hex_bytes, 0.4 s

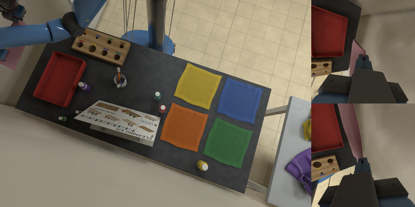R -667 781 549, -48 87 12, -84 -50 21, 4. L -716 782 356, -48 87 12, -84 -49 21, 6. Base. Camera 1188, 0 98 18, 100 0 0

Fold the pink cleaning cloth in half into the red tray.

8017D983E800800800FC18007D883C800800800EB9800800800
